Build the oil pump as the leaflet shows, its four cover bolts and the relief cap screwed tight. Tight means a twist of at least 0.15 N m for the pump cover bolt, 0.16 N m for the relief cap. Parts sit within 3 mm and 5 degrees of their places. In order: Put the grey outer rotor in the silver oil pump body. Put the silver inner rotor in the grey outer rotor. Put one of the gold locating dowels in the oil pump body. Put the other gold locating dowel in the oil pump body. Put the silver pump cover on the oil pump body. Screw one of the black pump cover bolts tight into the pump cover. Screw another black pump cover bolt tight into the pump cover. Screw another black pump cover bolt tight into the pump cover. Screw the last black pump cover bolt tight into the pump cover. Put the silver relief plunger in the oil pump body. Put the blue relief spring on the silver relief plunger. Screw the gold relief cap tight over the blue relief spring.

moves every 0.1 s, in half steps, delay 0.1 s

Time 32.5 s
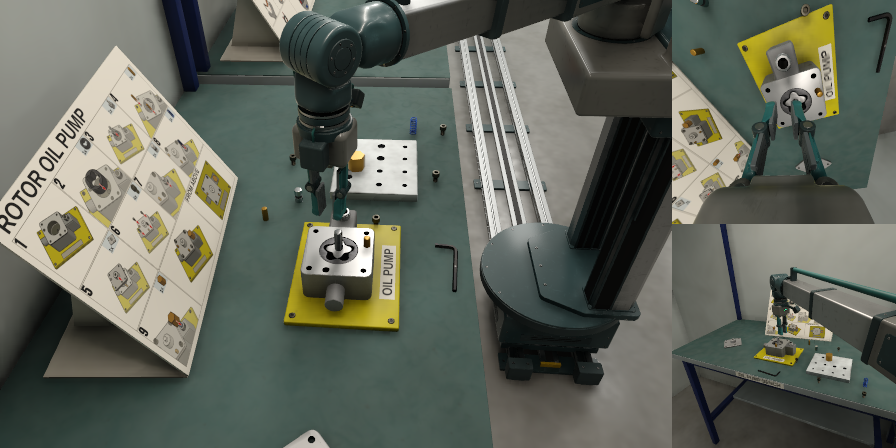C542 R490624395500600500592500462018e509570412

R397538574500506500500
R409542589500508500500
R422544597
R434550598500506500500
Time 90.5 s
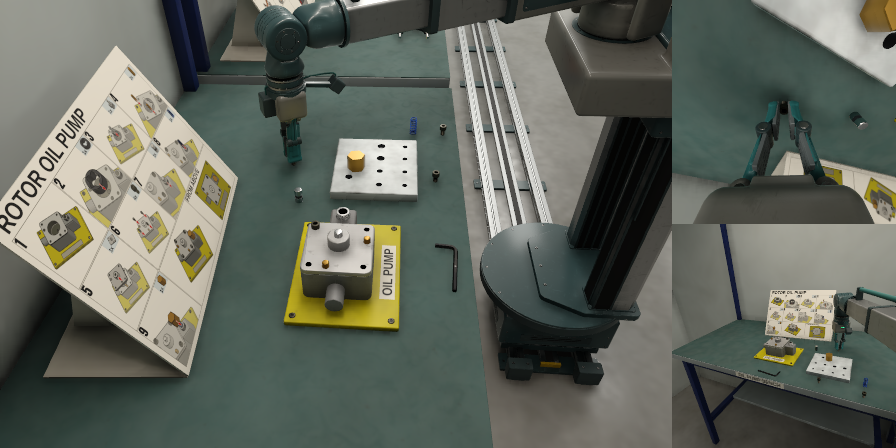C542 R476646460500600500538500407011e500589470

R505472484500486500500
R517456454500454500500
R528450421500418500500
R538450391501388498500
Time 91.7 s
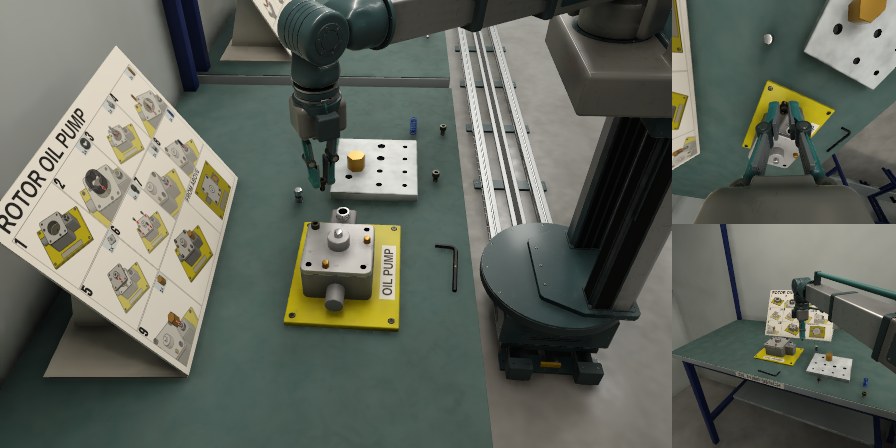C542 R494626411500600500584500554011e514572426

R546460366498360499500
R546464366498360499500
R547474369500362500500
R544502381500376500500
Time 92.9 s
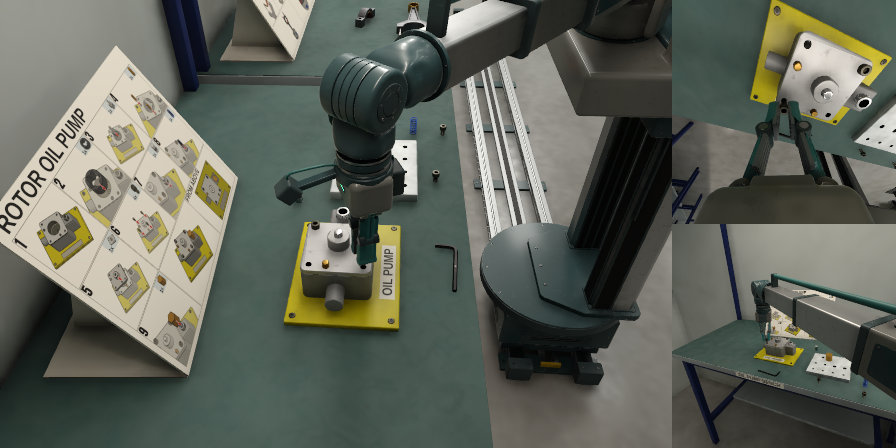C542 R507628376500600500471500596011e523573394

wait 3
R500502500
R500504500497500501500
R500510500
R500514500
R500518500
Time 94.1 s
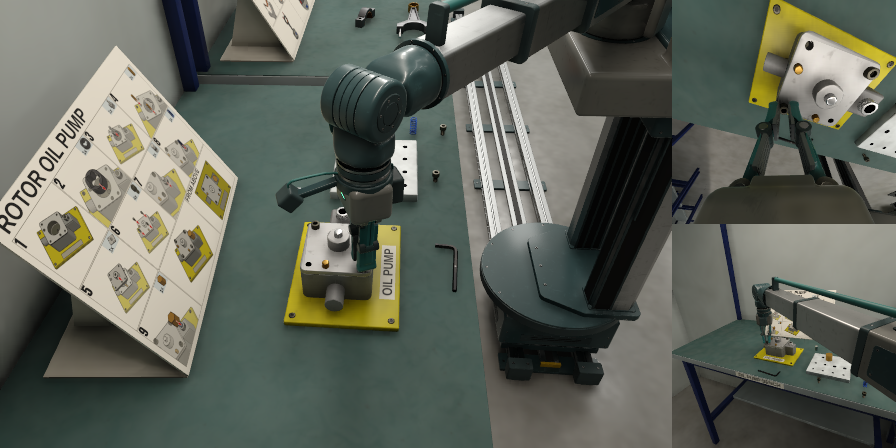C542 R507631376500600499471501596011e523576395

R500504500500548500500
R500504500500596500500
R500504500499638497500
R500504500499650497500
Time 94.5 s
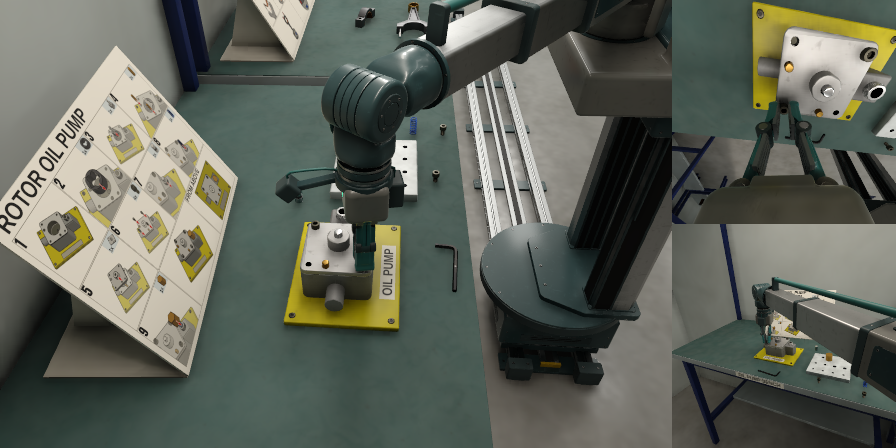C542 R507631376499600499511501599011e524576395

R500504500499654497500
R500504500501654498500
R500504500501654498500
R500504500499654497500
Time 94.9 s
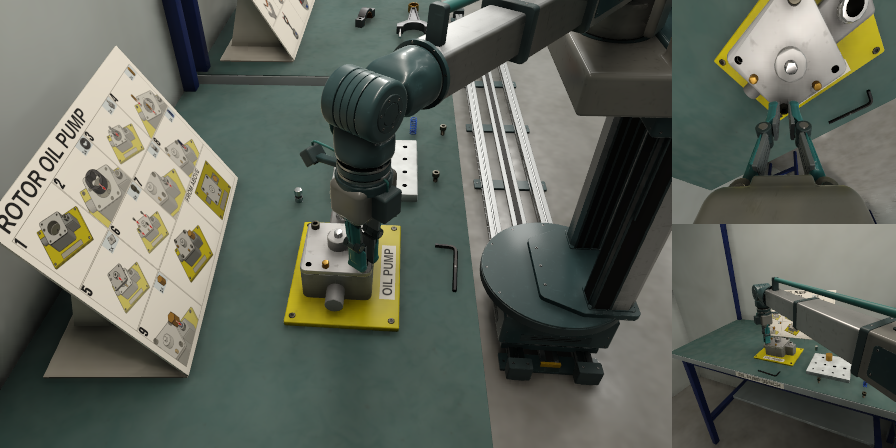C542 R507631376499600499583501555011e524576395

R500504500499654497500
R500504500499656497500
R500504500499656497500
R500504500499654497500
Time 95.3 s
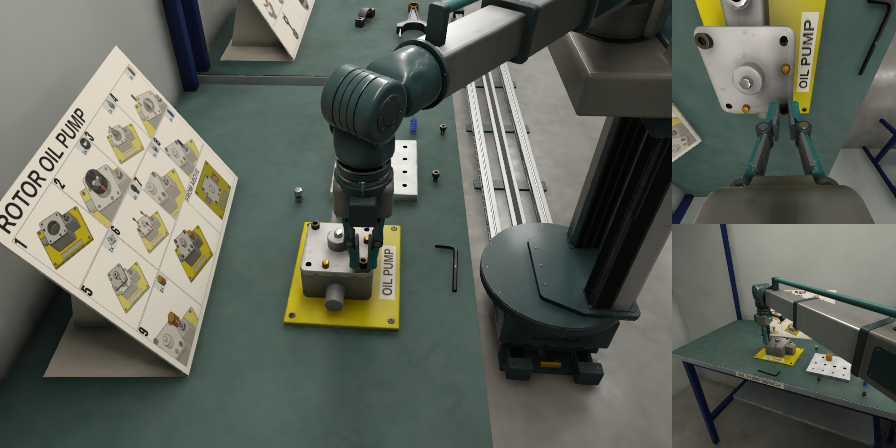C542 R507632376500600499596500472011e523577395

R500502500499654497500
R500502500499654497500
R500502500499654497500
R500502500501654498500
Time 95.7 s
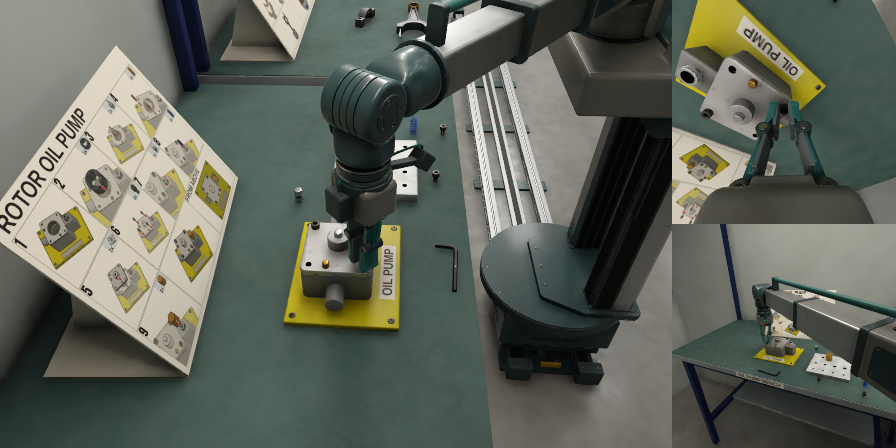C542 R507632376500600499540499408011e523577395

R500502500501654498500
R500502500499654497500
R500502500498654499500
R500502500498654499500
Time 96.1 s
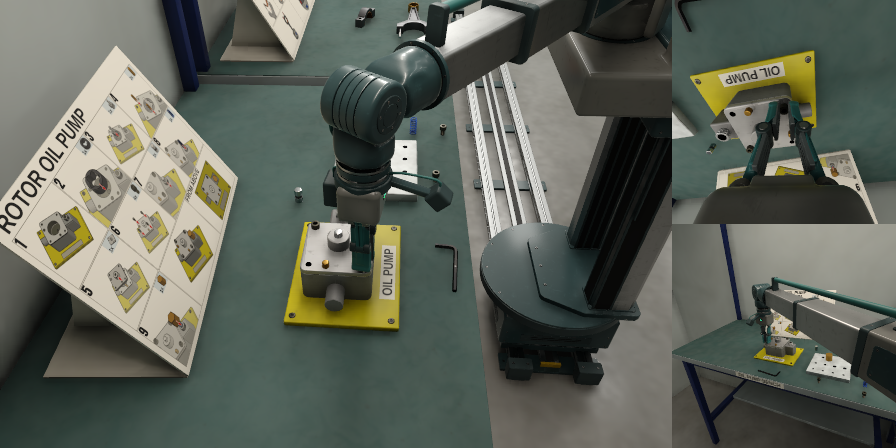C542 R507632376500600499455499411011e523577395

R500502500498654499500
R500502500499654497500
R500502500499654497500
R500502500499644497500
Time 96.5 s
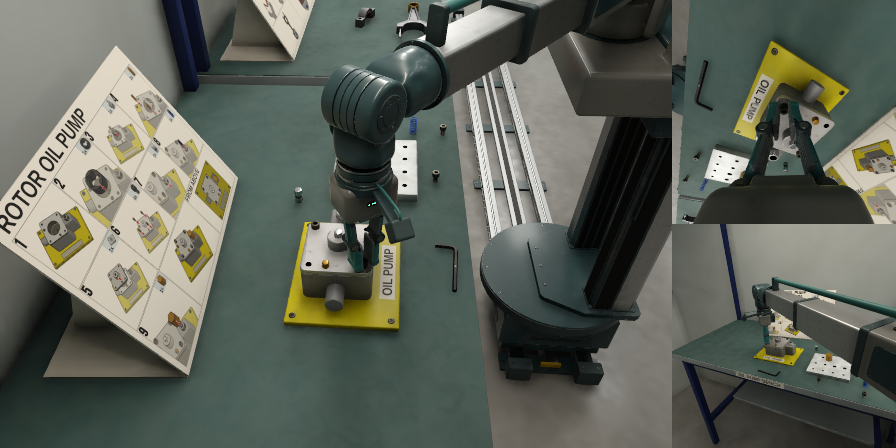C542 R507632376500600499403500477011e523577395

R500502500500604500500
R500502500500558500510
R500502500500522500506
hold
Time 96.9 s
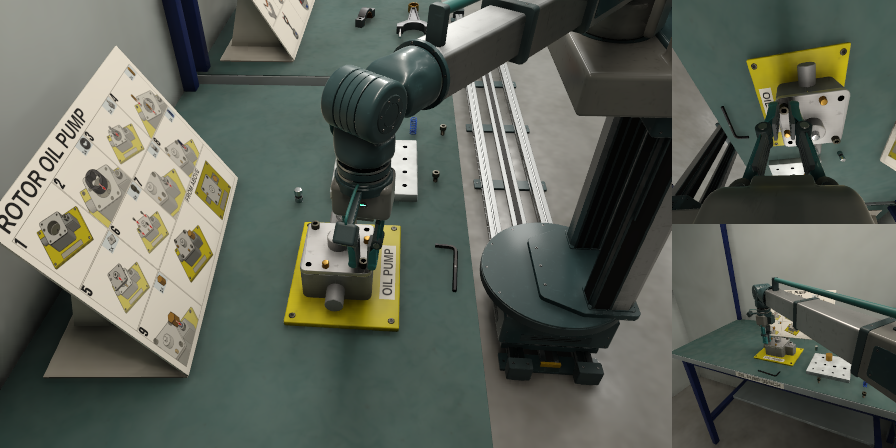C542 R507632376500600499403500523020e523577395

R500500500500500500500
R500500500500490500500
R500498500500450500500
R500498500502404501500
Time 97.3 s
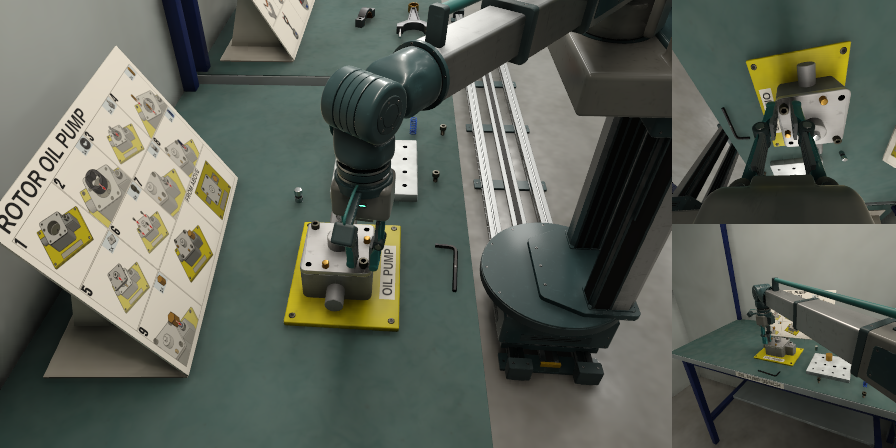C542 R507632376500600499401500517017e523577395

R500498500502368501500
R500500500501352503500
R498500499499348502500
R500500500499348502500
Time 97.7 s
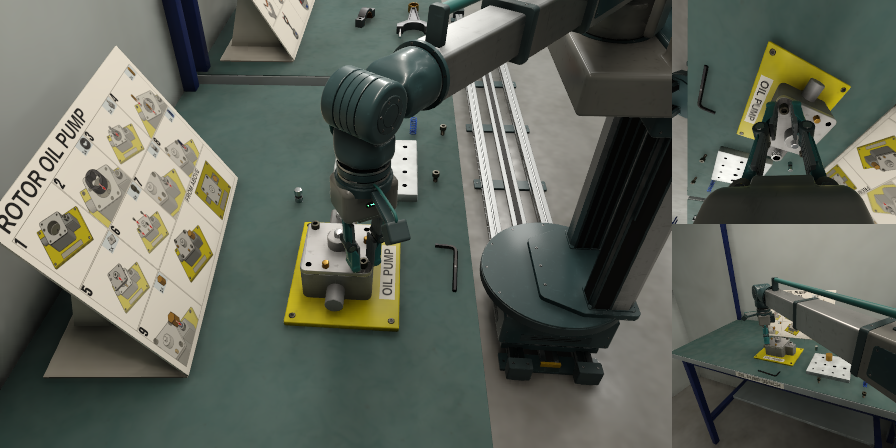C542 R507632376499600499418499442017e524577395

R500500500502348501500
R500500500502346501500
R500500500502346501500
R500500500502346501500
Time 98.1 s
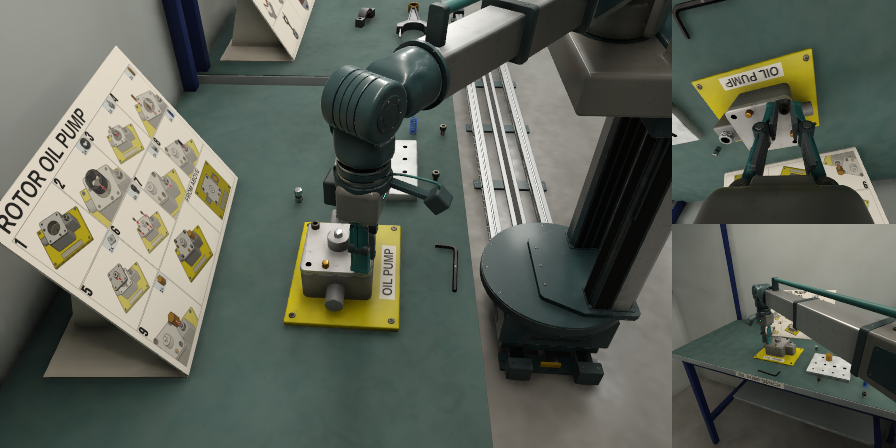C542 R507632376500600499491499400017e523577395

R500500500499348502500
R500500500499346502500
R500500500499346502500
R500500500501346503500
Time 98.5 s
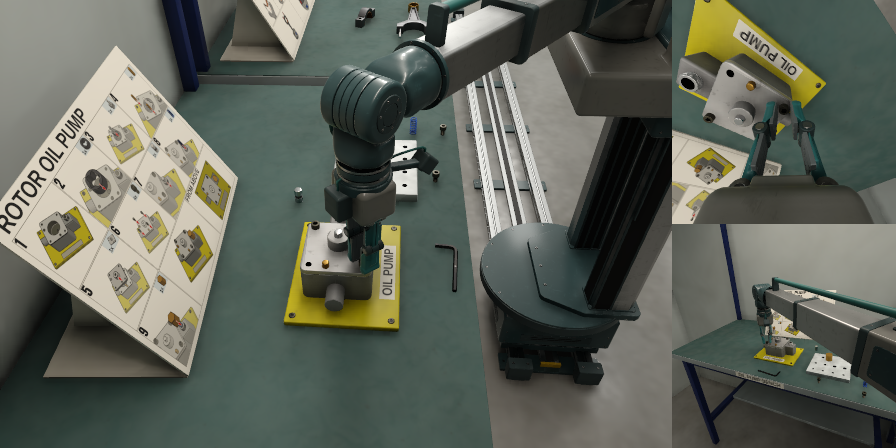C542 R507632376500600499571499429017e523577395

R500500500501348503500
R500500500501348503500
R500500500502348501500
R500500500502346501500
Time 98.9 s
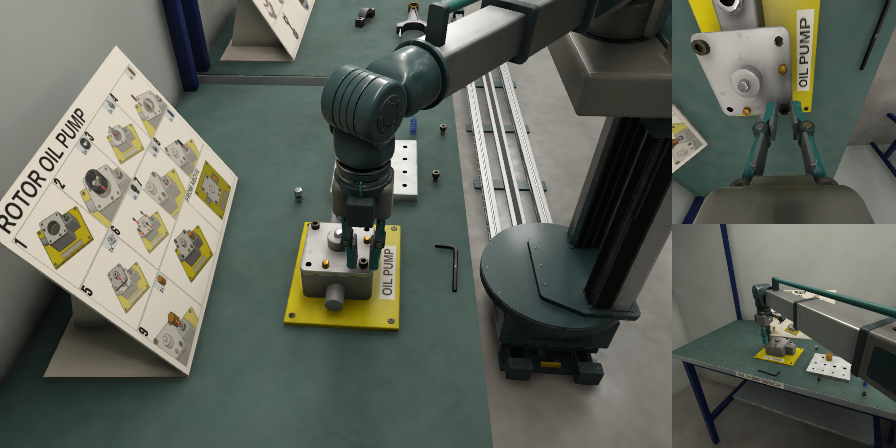C542 R507632376500600499600500508017e523577395

R500500500502346501500
R500500500501346503500
R500500500501346503500
R500500500499346502500
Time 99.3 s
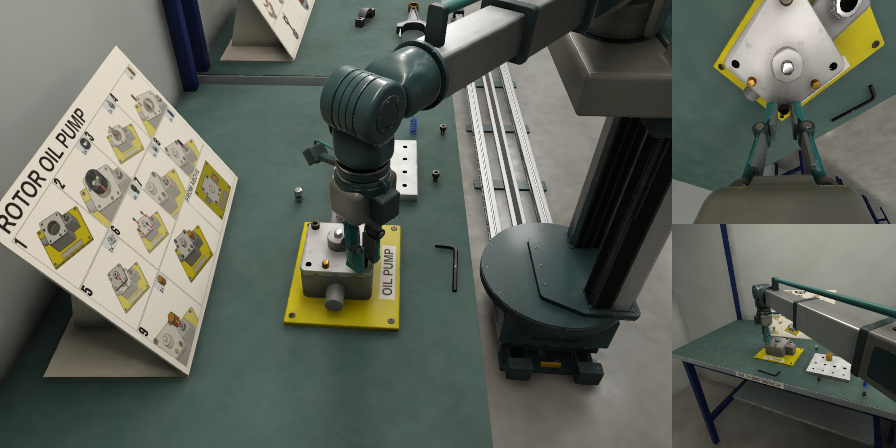C542 R507632376500600499557501582017e523577395

R500500500500348500500
R500500500500356500500
R500500500501396503500
R500500500499442502483
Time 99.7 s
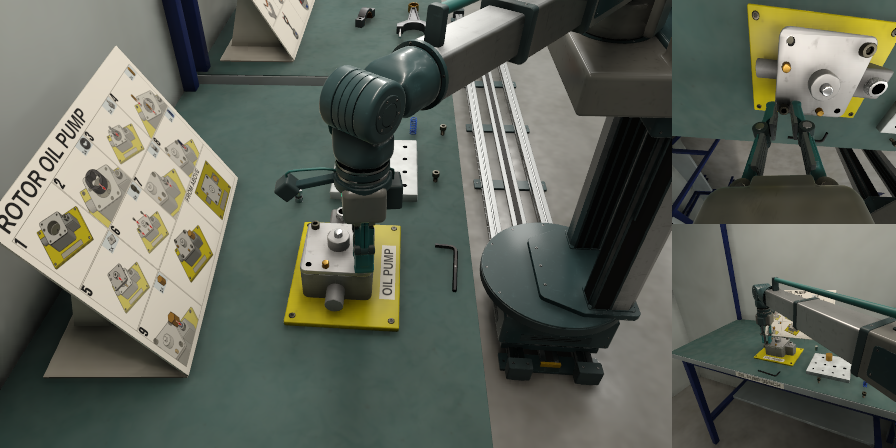C542 R507632376500600499480501598017e523577395

hold
hold
hold
hold
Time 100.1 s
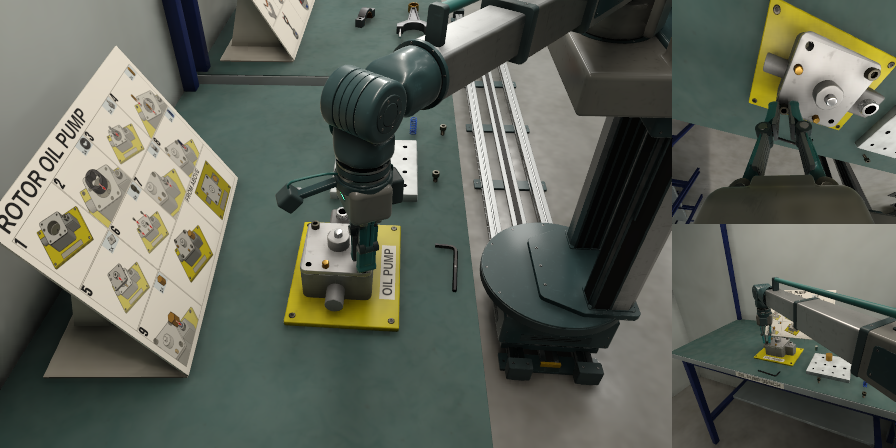C542 R507632376500600499471501596011e523577395

hold
R500500500500508500500
R500500500500548500500
R500500500501596498500
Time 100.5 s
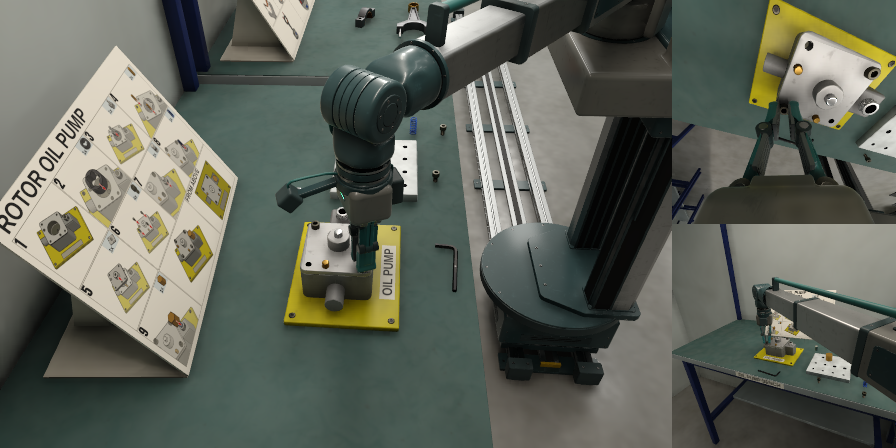C542 R507632376500600499478501597011e523577395

R500500500501632498500
R500500500499648497500
R500500500499652497500
R500500500499652497500
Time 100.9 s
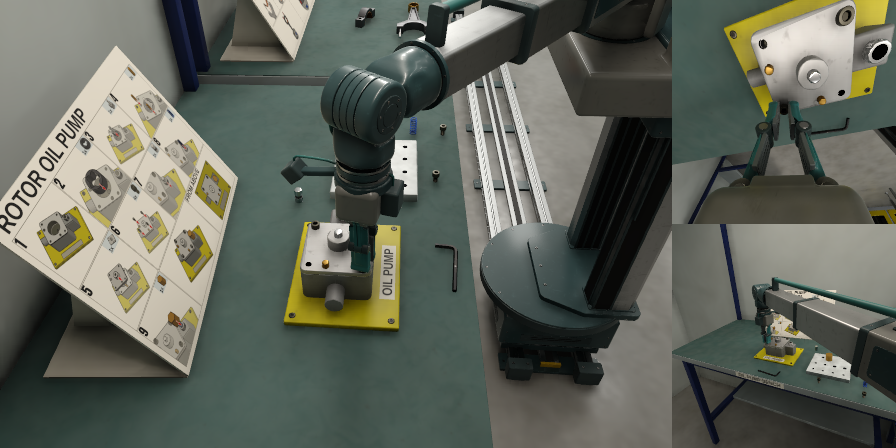C542 R507632376500600499553501585011e523577395

R500500500501652498500
R500500500501652498500
R500500500500654500500
R500500500498654499500
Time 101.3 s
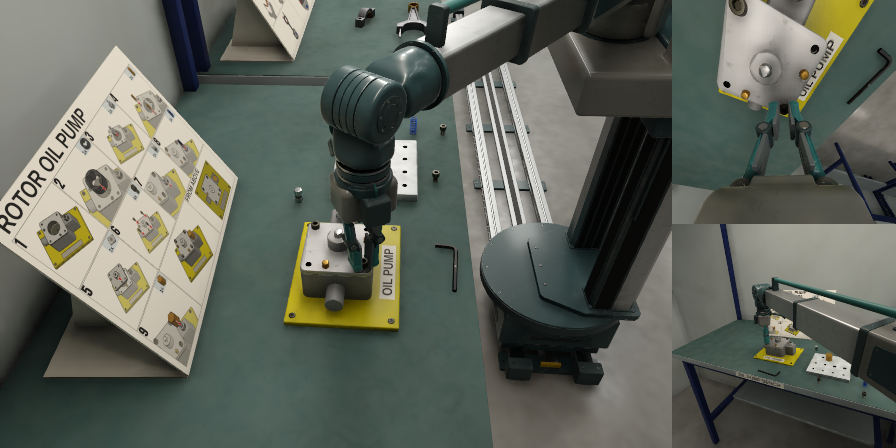C542 R507632376500600499599500515011e523577395

R500500500498654499500
R500500500499654497500
R498500499499654497500
R498500499499654497500
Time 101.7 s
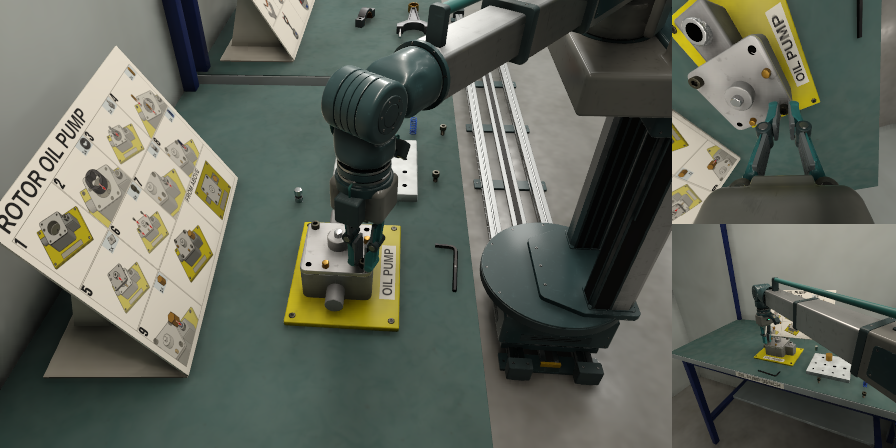C542 R507632376500600499575500433011e523577395

R500500500498652499500
R500500500498652499500
R500500500498652499500
R498500499499654497500
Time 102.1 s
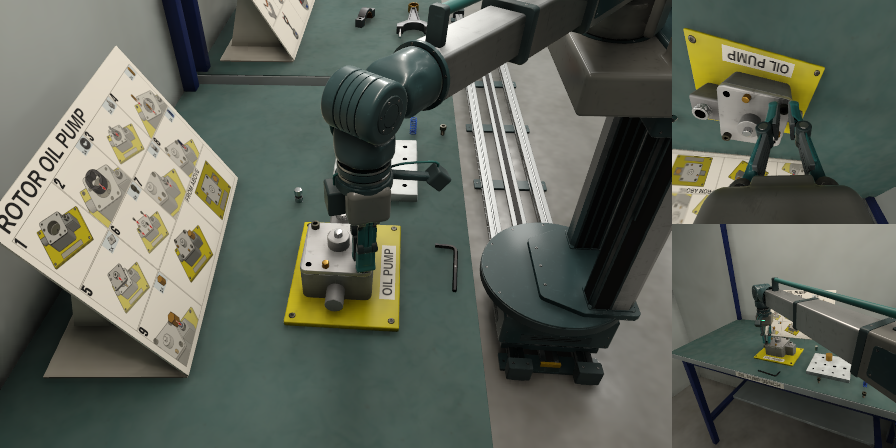C542 R507632376500600499497499400011e524577395

R498500499499654497500
R500500500499654497500
R500500500500654500500
R500500500500654500500
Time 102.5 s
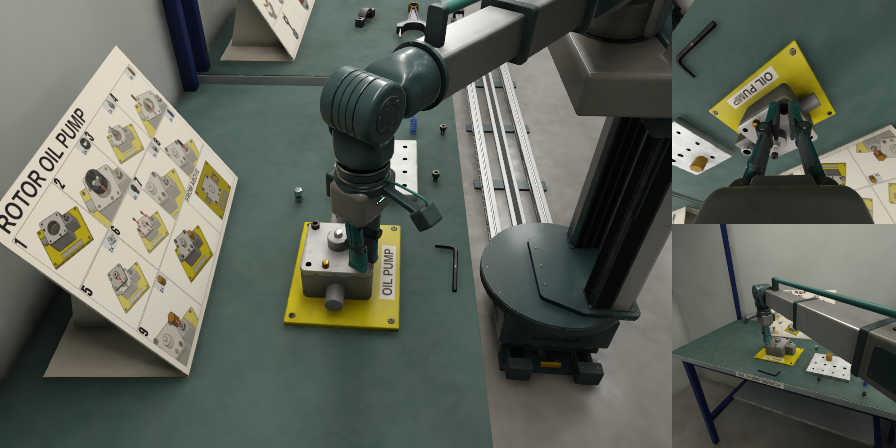C542 R507632376500600499422499438011e523577395

R500500500500654500500
R500500500498644499500
R500500500498604499500
R500500500498558499500
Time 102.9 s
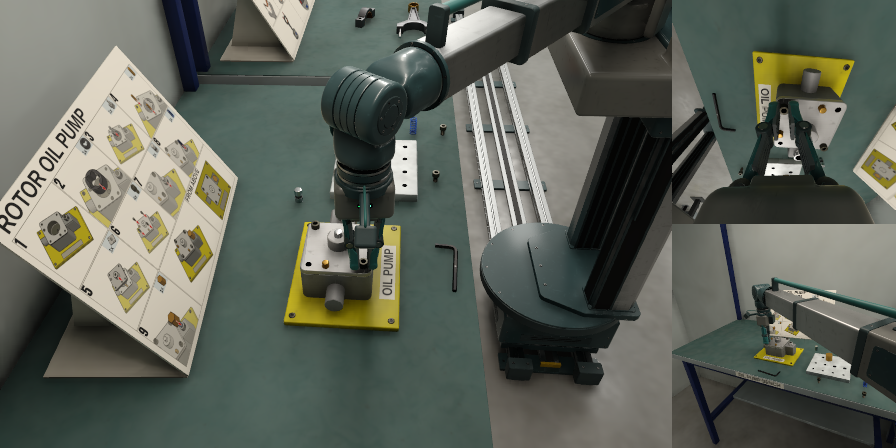C542 R507632376500600499401500514011e523577395

hold
hold
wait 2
R500500500500500500510
R500500500500500500506
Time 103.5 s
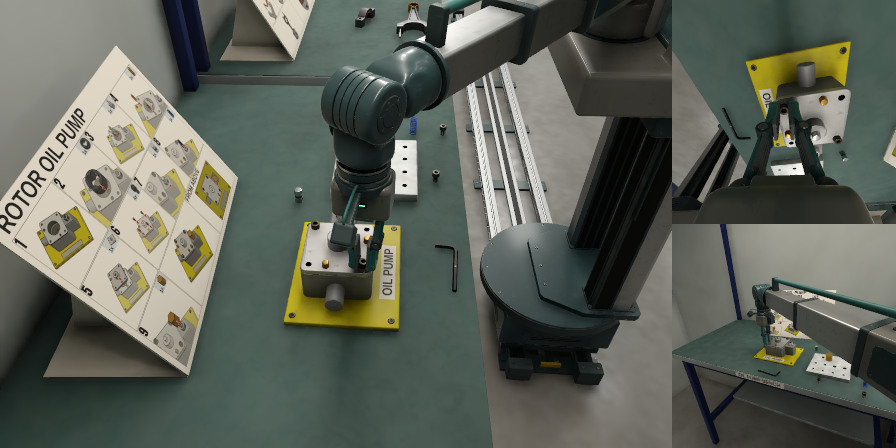C542 R507632376500600499403500523011e523577395

hold
hold
hold
hold
R500500500500474500500
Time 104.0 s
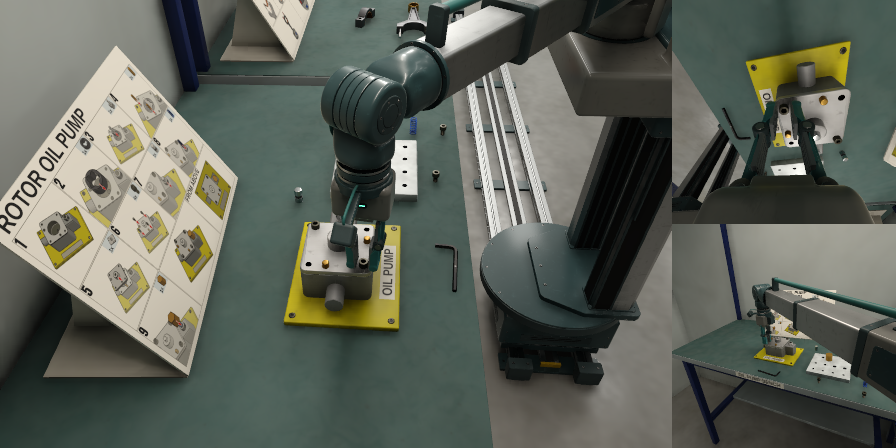C542 R507632376500600499403500523017e523577395

R500500500502428501500
R500500500502382501500
R500500500502358501500
R500500500500350500500
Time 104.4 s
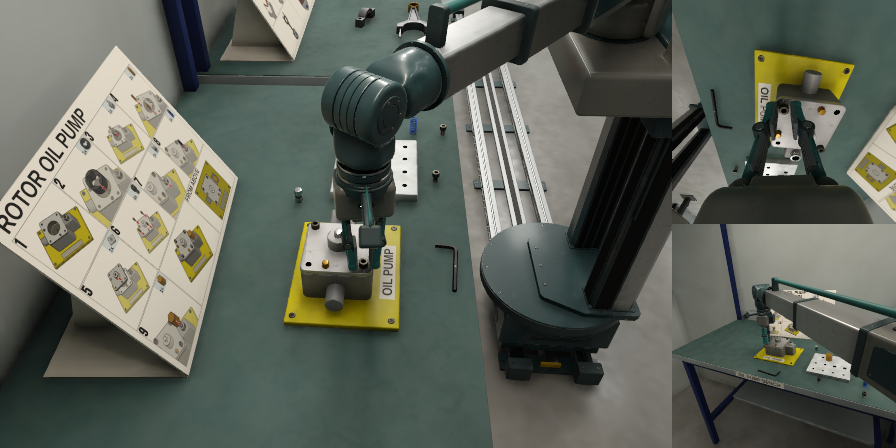C542 R507632376500600499404499472017e523577395

R500500500499348502500
R500500500499346502500
R500500500501346503500
R500500500501346503500
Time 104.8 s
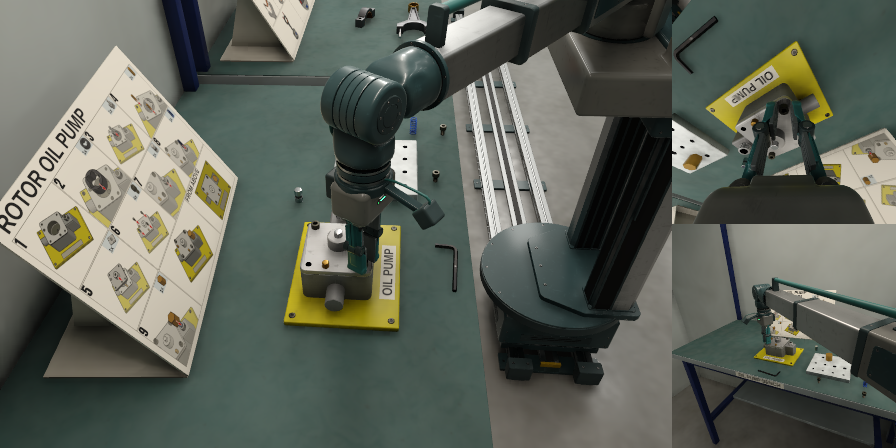C542 R507632376500600499460499408017e523577395

R500500500502346501500
R500500500502346501500
R500500500502348501500
R500500500501348503500
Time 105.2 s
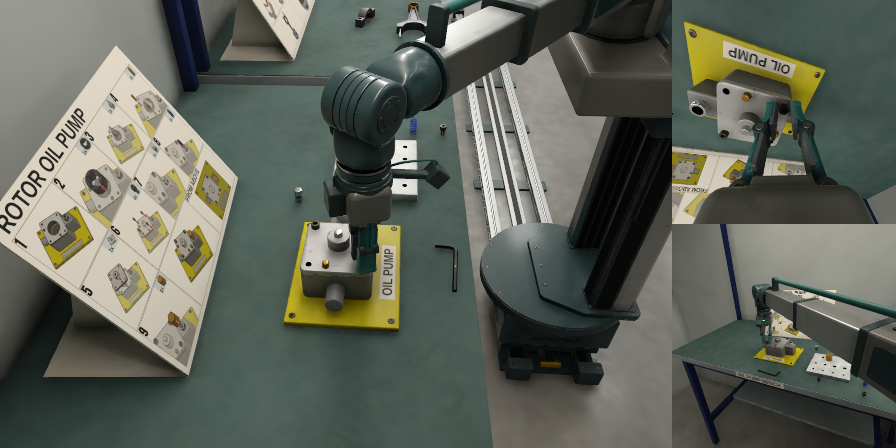C542 R507632376500600499544499410017e523577395

R500500500499348502500
R500500500499346502500
R500500500502346501500
R500500500502346501500
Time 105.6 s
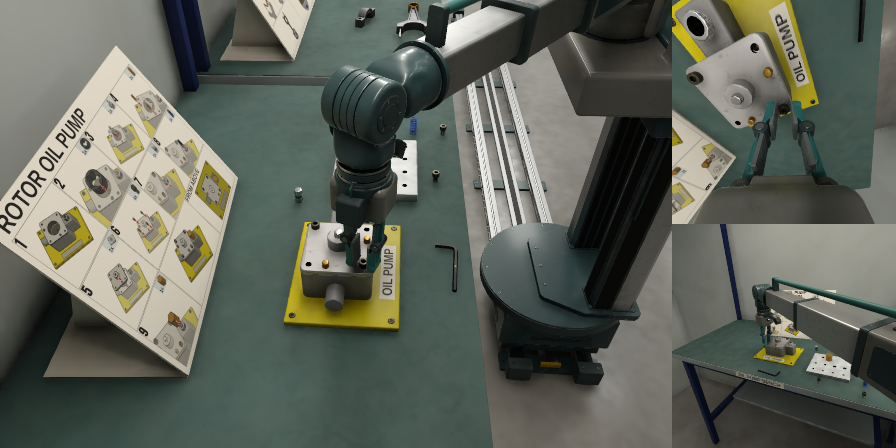C542 R507632376500600499597500476017e523577395

R500500500502346501500
R500500500501348503500
R500500500499348502500
R500500500501348503500
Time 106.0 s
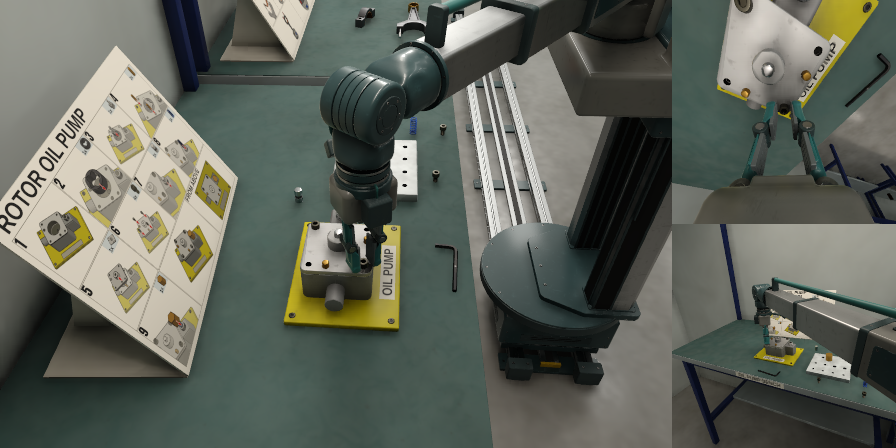C542 R507632376500600499581501559017e523577395

R500500500502346501500
R500500500501346503500
R500500500500346500500
R500500500499372502500
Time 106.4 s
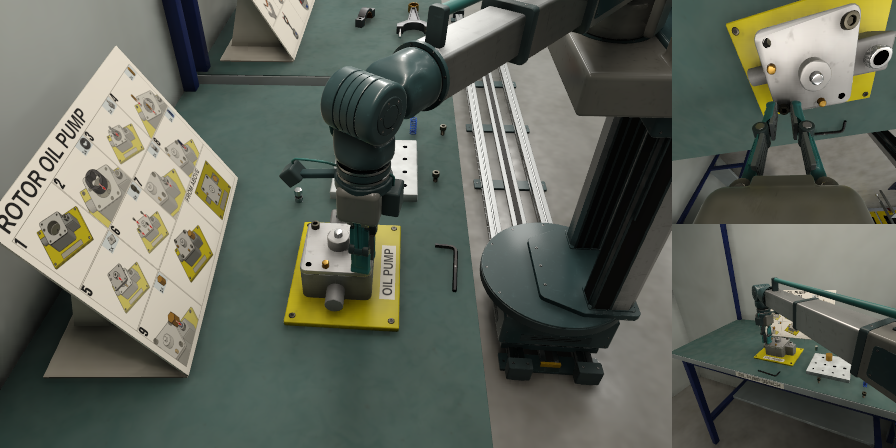C542 R507632376500600499506501600017e523577395

R500500500500420500500
R500500500500464500483
hold
hold
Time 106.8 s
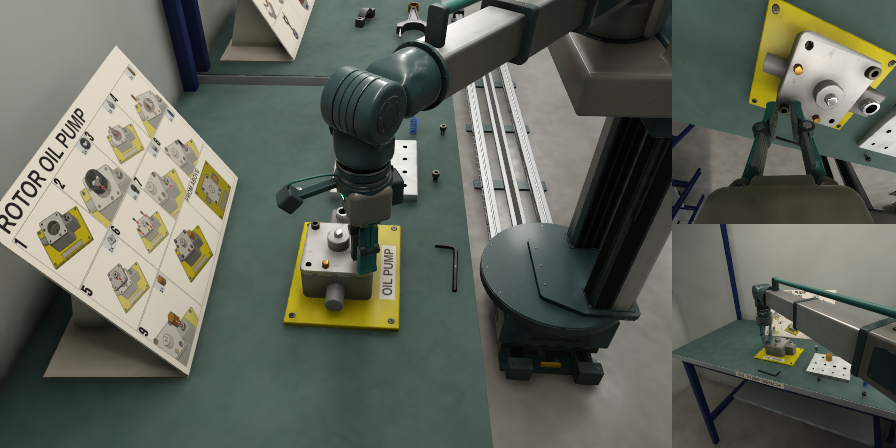C542 R507632376500600499471501596015e523577395

hold
hold
hold
R500500500500526500500
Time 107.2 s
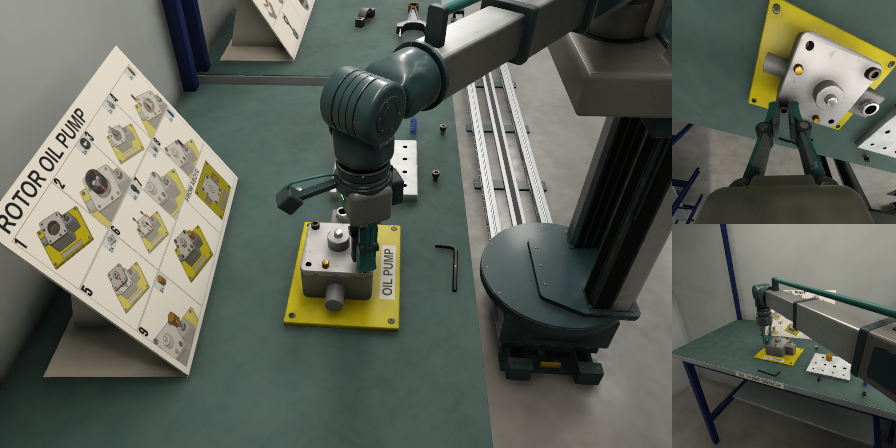C542 R507632376500600499471501596011e523577395

R500500500500572500500
R500500500500616500500
R500500500500642500500
R500500500498650499500
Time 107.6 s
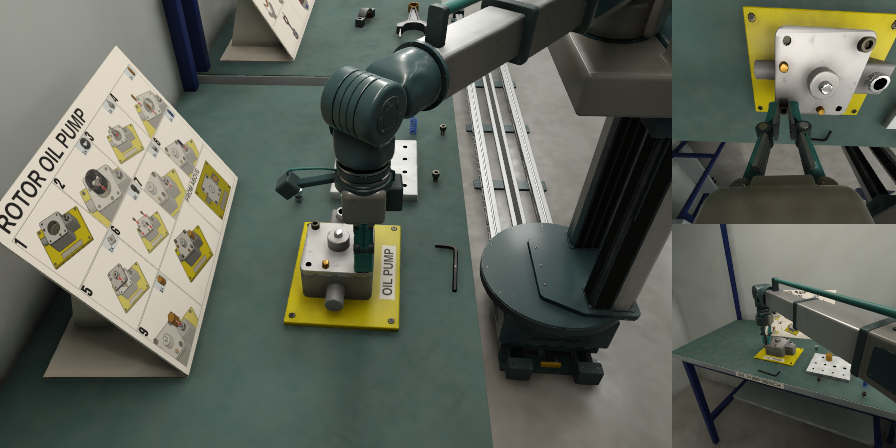C542 R507632376500600499523501597011e523577395

R500500500498652499500
R500500500499654497500
R500500500499654497500
R500500500499654497500
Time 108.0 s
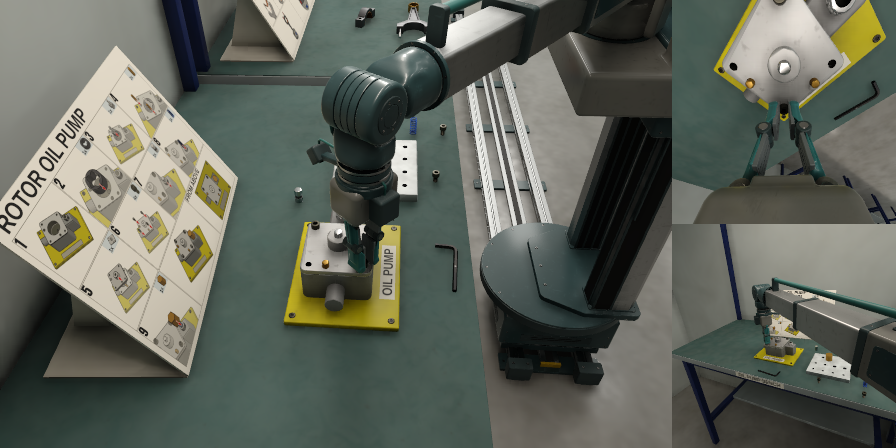C542 R507632376500600499589501545011e523577395

R500500500499652497500
R500500500499652497500
R500500500499654497500
R500500500501654498500
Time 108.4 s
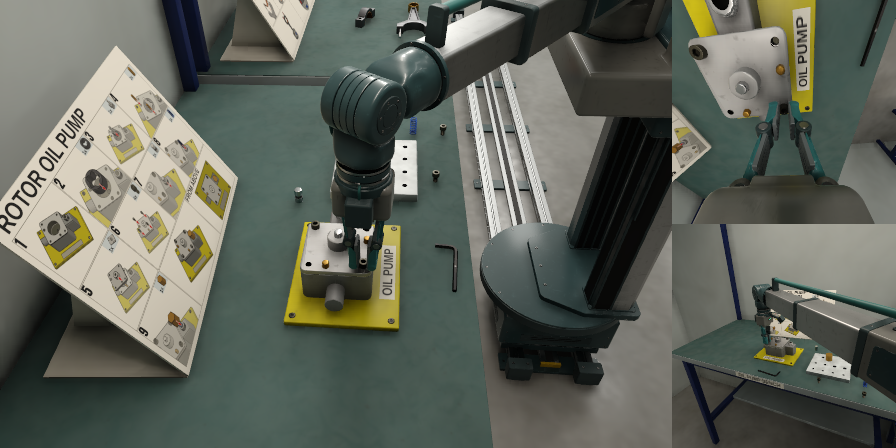C542 R507632376500600499592500461011e523577395

R500500500501654498500
R500500500499652497500
R500500500498654499500
R500500500498654499500
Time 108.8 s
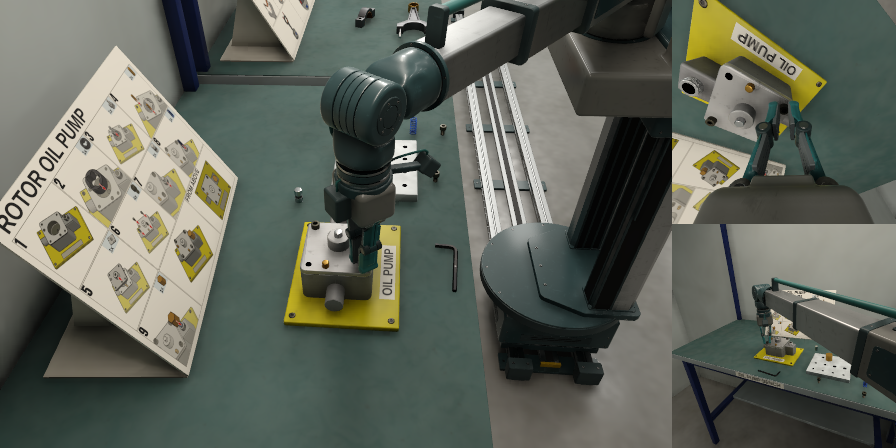C542 R507632376500600499529499404011e523577395

R500500500498654499500
R500500500499652497500
R500500500499652497500
R500500500499654497500
